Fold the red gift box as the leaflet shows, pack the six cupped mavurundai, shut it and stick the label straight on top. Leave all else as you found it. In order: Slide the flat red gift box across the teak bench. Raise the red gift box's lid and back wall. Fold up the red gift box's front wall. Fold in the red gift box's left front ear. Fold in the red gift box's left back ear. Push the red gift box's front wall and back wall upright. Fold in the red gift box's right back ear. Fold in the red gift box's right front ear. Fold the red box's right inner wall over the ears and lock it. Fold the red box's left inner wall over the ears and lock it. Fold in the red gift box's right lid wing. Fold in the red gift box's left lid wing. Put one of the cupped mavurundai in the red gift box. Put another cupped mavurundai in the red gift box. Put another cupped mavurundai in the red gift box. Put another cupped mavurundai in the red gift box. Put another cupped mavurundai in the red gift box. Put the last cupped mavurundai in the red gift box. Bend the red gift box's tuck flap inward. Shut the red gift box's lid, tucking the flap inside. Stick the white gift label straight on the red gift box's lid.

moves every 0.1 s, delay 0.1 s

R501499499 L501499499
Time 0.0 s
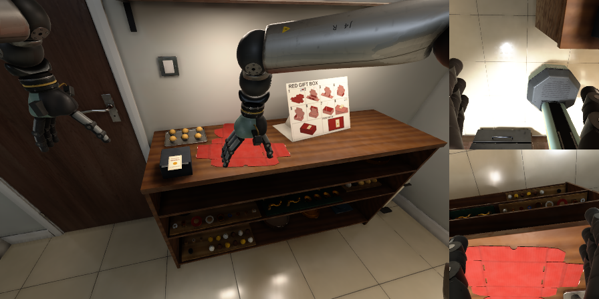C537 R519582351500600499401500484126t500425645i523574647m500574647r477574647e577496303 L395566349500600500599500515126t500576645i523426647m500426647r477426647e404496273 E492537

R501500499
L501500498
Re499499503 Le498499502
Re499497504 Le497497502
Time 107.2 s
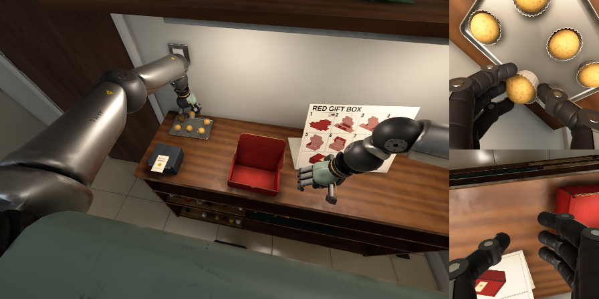C555 R578639311488599511403486519031t500475645i523524647m500524647r477524647e640542259 L456654416504598518416513447032t500523644i523483646m500473647r477482646e442558332 E511555

hold
L499498494500501499500
L503494483500503498500
L506489473500505498500e456492496
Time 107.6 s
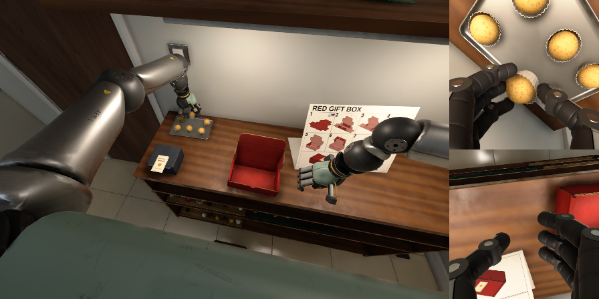C555 R578639311488599511403486519031t500475645i523524647m500524647r477524647e640542259 L456654415504598518416513447032t500523644i523483646m500473647r477482646e440557332 E511555

L506485470500506498500e458498492
L509487463500508497500e457504488
L514490452500512496500
L516494444500515496500
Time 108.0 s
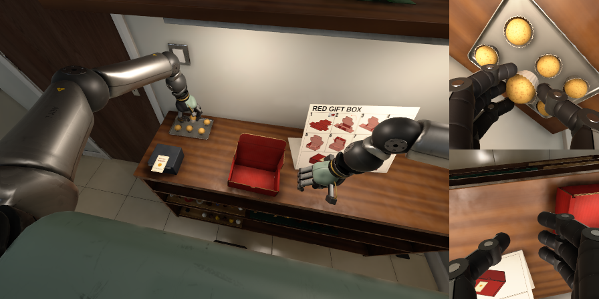C555 R578639311488599511403486519031t500475645i523524647m500524647r477524647e641543259 L460649402509598518412516455032t500523644i523483646m500473647r477482646e419555328 E511555

L517495442500515496500
L517497441500515496500
L517497441500516496500i500501499m500511497
L517497441499516496500e478500486
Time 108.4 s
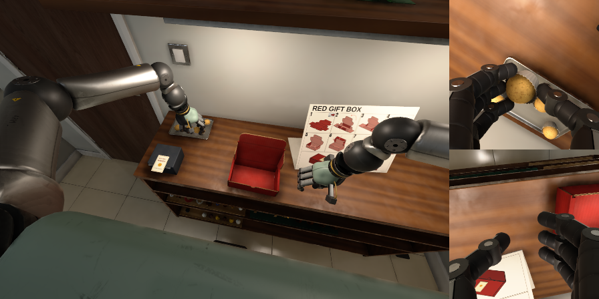C555 R578639311488599511403486519031t500475645i523524647m500524647r477524647e641543259 L468647378518597516405522476032t500523644i523483646m500473647r477482646e401556320 E511555

L518497442499516495500e482498488
L518497441499516496500
L517497441500516496500
L518497444500515496500
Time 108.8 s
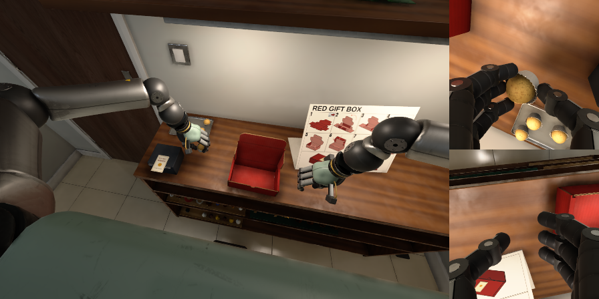C555 R578639311488599511403486519031t500475645i523524647m500524647r477524647e641542259 L476645353527596511404527499032t500523644i523484645m500473647r477482646e392556314 E511555

L521497446500514496500
L529498454500511497500
L541499467499506498500e529506520
L551500478499503499500e544507528
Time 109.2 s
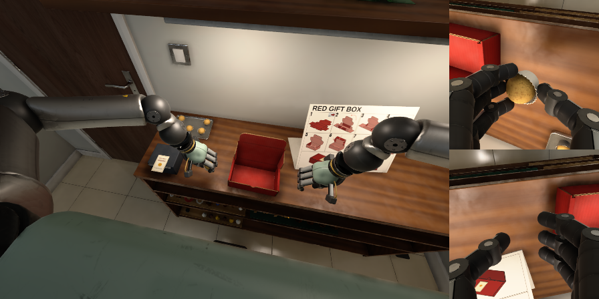C555 R578639311488599511403486519031t500475645i523524647m500524647r477524647e641543260 L486644330534594506407532519032t500523644i523484645m500473647r477482646e392559314 E511555

L557500482e554509529
L559501487e560508527
L557502495e560505522
L555503502
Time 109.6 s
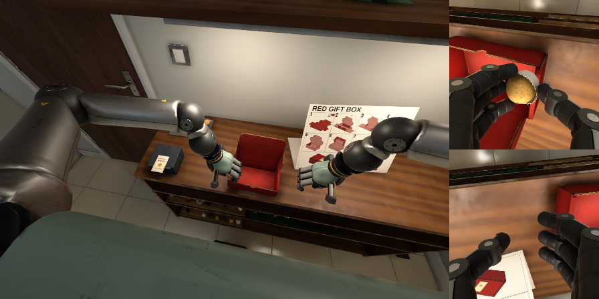C555 R578640311488599511403486519031t500475645i523524647m500524647r477524647e640543259 L513645322534594504408533521032t500523644i523484645m500473647r477482646e420562328 E511555

L556504510
L549511515
L538519516
L525525514
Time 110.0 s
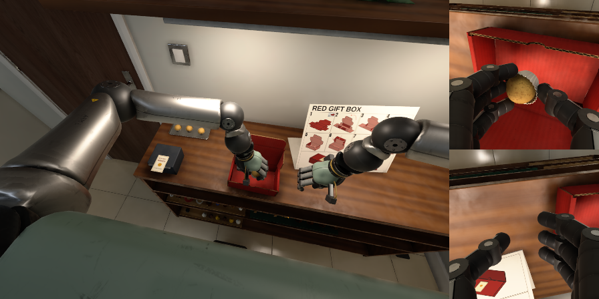C555 R578640311488599511403486519031t500475645i523524647m500524647r477524647e640543260 L534648327534594503408533521032t500523644i523484645m500473647r477482646e437565331 E511555

L516530512
L511529508
L509526504e514511496
L506518501501500500500
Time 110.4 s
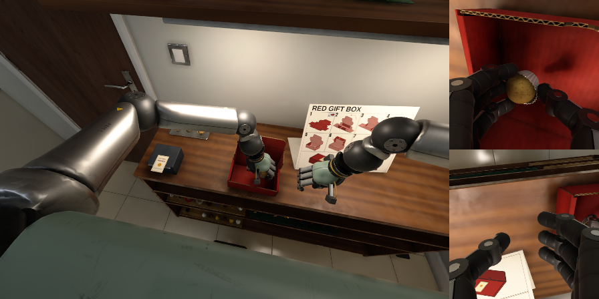C555 R578640311488599511403486519031t500475645i523524647m500524647r477524647e640543260 L543660332534594503408533521032t500523644i523484645m500473647r477482646e447572329 E511555

L502507500
hold
L498499499
hold
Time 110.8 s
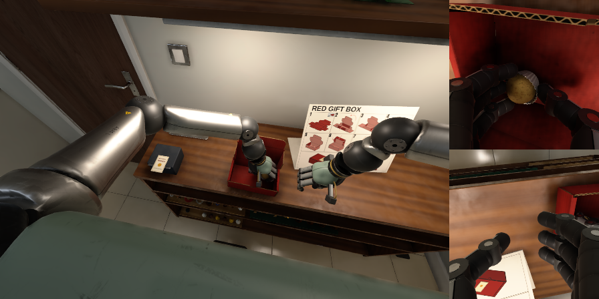C555 R578640311488599511403486519031t500475645i523524647m500524647r477524647e640543260 L545666332534594504408533521032t500523644i523484645m500473647r477482646e450573329 E511555

hold
hold
L498499500
L497498500
L497498500
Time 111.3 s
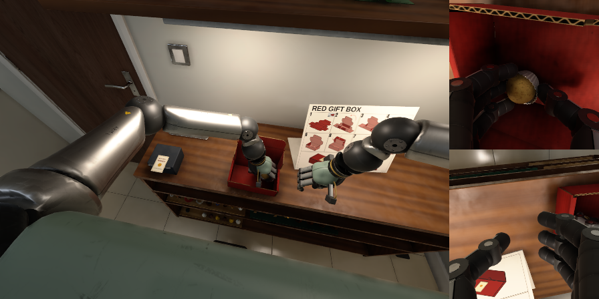C555 R578640311488599511403486519031t500475645i523524647m500524647r477524647e640543260 L545666333534594504408533521032t500523644i523484645m500473647r477482646e450574329 E511555

hold
hold
Lt500494499
L499500499t500497500m500505499
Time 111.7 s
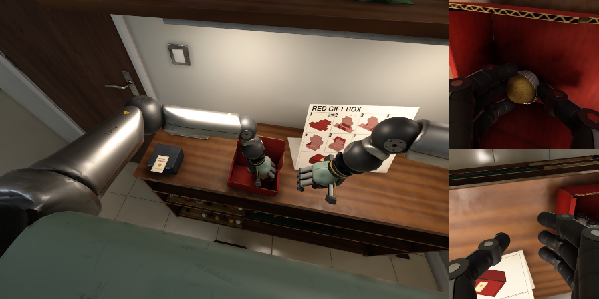C555 R578640311488599511403486519031t500475645i523524647m500524647r477524647e640543260 L544665333534594504408533521032t500523644i523484645m500473647r477482646e449573329 E511555

Lt500500499m500499500
L499501499t500500499i500499500r500499500
Lt500501499m500499500
L499499499t500501500i500498500m500499500r500498500
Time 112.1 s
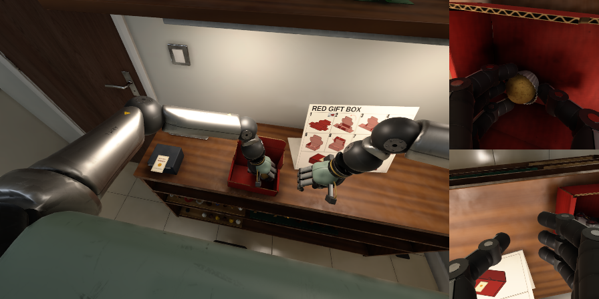C555 R578640311488599511403486519031t500475645i523524647m500524647r477524647e640543260 L544666333534594504408533521035t500524644i523484645m500471647r477482646e449574329 E511555

L499498499t500502500i500497500m500499500r500497500
L499497499t500506500i500493500m500495499r500493500
L498495499i500490501r500492500
L493486499m500498500r500493501
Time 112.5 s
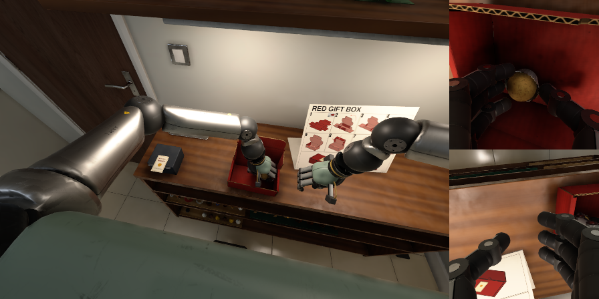C555 R578640311488599511403486519031t500475645i523524647m500524647r477524647e640543260 L544665333534594504408533521042t500528644i523478645m500468647r477476646e449573329 E511555

L488477498i500494502m500501500r500495501
L487473494t500501501i500496501m500503500
L487473491m500503500
L489473489m500503500
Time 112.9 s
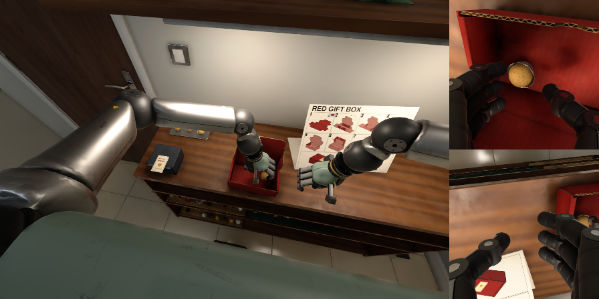C555 R578640311488599511403486519031t500475645i523524647m500524647r477524647e640543260 L540656331534594504408533521044t500530645i523472647m500469647r477472647e445570330 E511555

L486474487
L467481485
L447489484e450491496
L437494487e442493490
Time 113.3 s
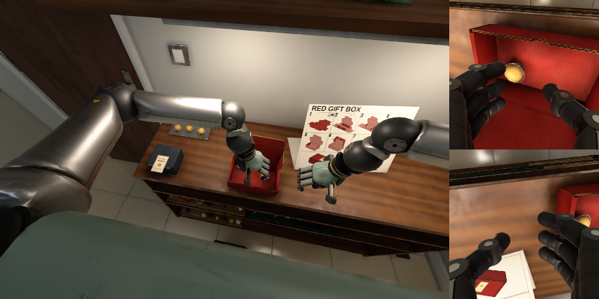C555 R577640311488599511403486519031t500475645i523524647m500524647r477524647e639543260 L529646326534594505408533521042t500530645i523471647m500471647r477471647e435565331 E511555

L434495492e437493484
L435496501e436491478
L438497510
L443498519500501501500
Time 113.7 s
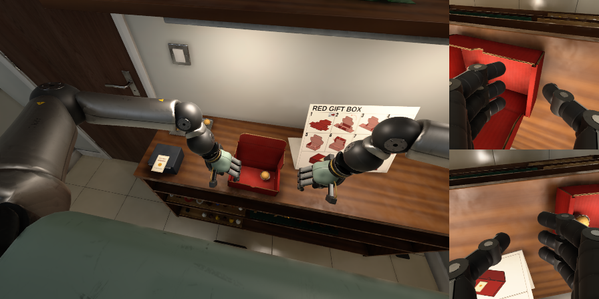C555 R578639311488599511403486519031t500475645i523524647m500524647r477524647e641543259 L502644324535594505408533521041t500530645i523471647m500471647r477471647e409561324 E511555

L450500526500501503500
L465501538501502505500
L479502549503504507500
L489503557503505509500e526491519
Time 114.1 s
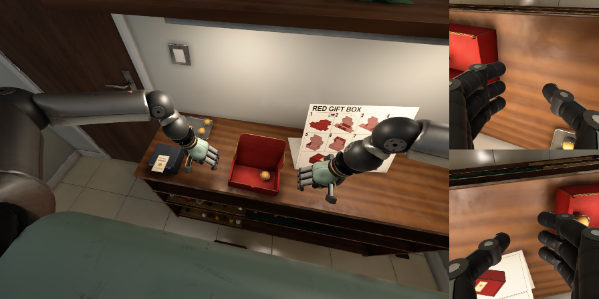C555 R578639311488599511403486519031t500475645i523524647m500524647r477524647e641543260 L483645339530595505407528524041t500530645i523471647m500471647r477471647e393558315 E511555

L494503563504506511500e537489525
L496502563505506511500
L496502564505506511500
L495502562504505510500
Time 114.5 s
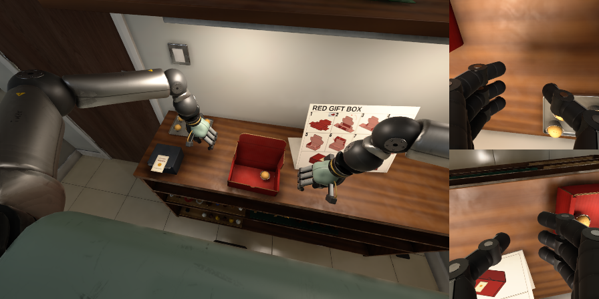C555 R578639311488599511403486519031t500475645i523524647m500524647r477524647e640542259 L479646366516598508407512534041t500530645i523471647m500471647r477471647e405554323 E511555

L495502563505505510500
L496504561505505510500e560497517
L496507558504505510500e569495513
L497507544504504508500e560498506
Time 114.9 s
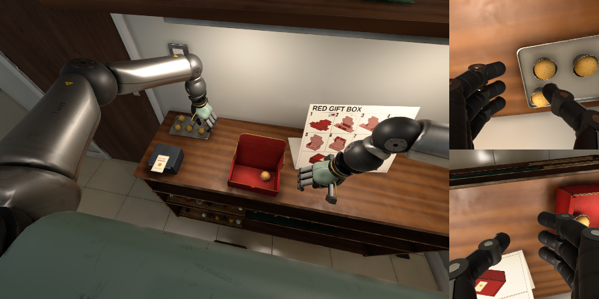C555 R578639311488599511403486519031t500475645i523524647m500524647r477524647e641542259 L477649393502599512409497541041t500530645i523471647m500471647r477471647e428552331 E511555

L498507531504503505500e547504502
L498508522503502503500e541510499
L497509520502501503500e547518494
L496509520502501503500e555530490
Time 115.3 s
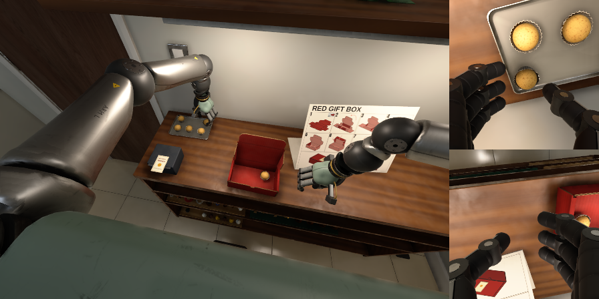C555 R578640311488599511403486519031t500475645i523524647m500524647r477524647e640543259 L476653408496599515411489545041t500530645i523471647m500471647r477471647e449553332 E511555

L500504515502501502500e544528488
L502499505502501501500e520514494
L499498499e505505497
hold
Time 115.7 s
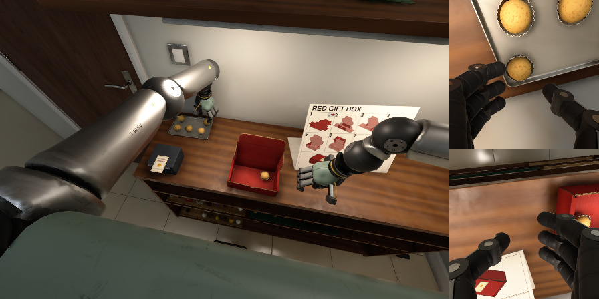C555 R578640311488599511403486519031t500475645i523524647m500524647r477524647e640542259 L476655413493598517412486546041t500530645i523471647m500471647r477471647e464561329 E511555

hold
hold
hold
L498514494503505498500t500502500i500498500m500498500r500498500e477498505
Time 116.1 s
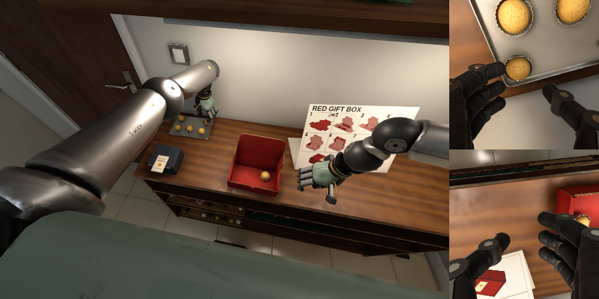C555 R578640311488599511403486519031t500475645i523524647m500524647r477524647e640543259 L476655413493598517412486546041t500530645i523471647m500471647r477471647e465561329 E511555

L499527493505510497500e463498507
L498526496504508497500r500498500
L499521497
L500511498
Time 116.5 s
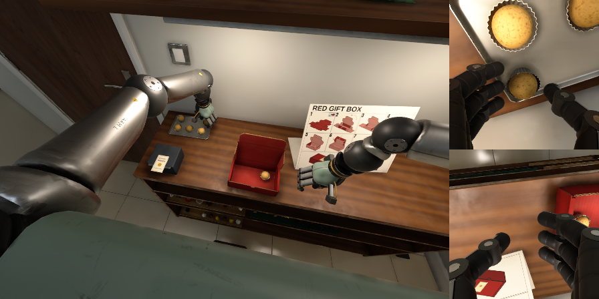C555 R578639311488599511403486519031t500475645i523524647m500524647r477524647e641542259 L476665412498598522417486554044t500532645i523469647m500470647r477470647e455561331 E511555

hold
hold
Lm500496501
Lt500498500i500502500m500500501r500502500
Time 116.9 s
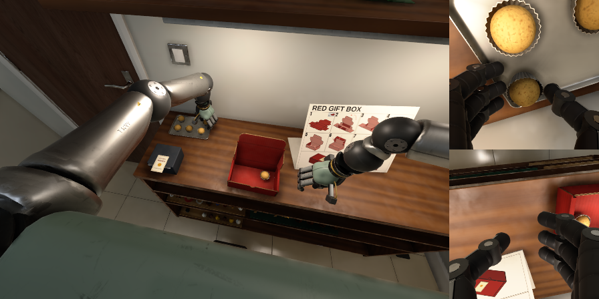C555 R578639311488599511403486519031t500475645i523524647m500524647r477524647e640542259 L476666413498598522417486554042t500532645i523469647m500472646r477469647e456564331 E511555

Lt500494500i500505500m500504501r500505500
Lt500491500i500509500m500507501r500509500
Lt500494500i500510500m500504500r500510500
Lt500500499i500505500m500499500r500505500
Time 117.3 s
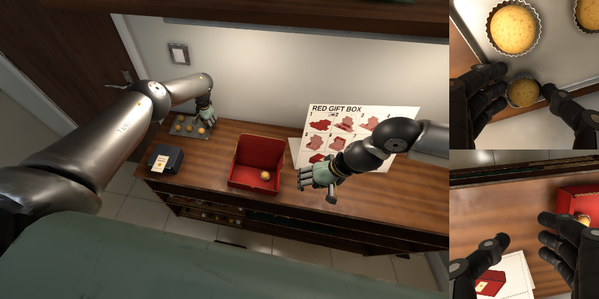C555 R578639311488599511403486519031t500475645i523524647m500524647r477524647e640542259 L476667413498598522417486554037t500529646i523475647m500474647r477475647e456564331 E511555

Lt500498499m500502499r500501500
Lt500494498m500504499r500500499
Lt500490498i500501499m500505499r500502499
L499497497t500488497i500503499m500506499r500503499
